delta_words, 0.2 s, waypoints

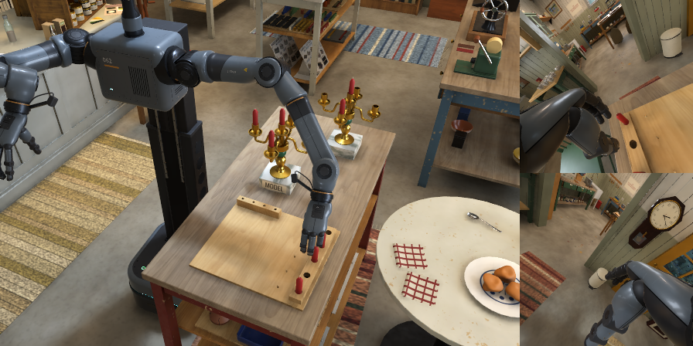R -649 781 1005, 0 100 0, -36 0 -93, 96, tips 17 -13 122, 29 106 123, 6 107 125, -18 107 121. L 143 1026 934, -1 100 2, 23 -1 97, 38, tips 17 -19 124, 26 -74 125, 6 -74 125, -13 -40 66. Base. Camera 1205, 0 63 78, 100 0 0

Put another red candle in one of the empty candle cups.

R right 0t500500500 L left 15 down 19 near 40 tipnear 1 ccw 2 open 1t500500500i500500500m500499500r500500499 B500500500
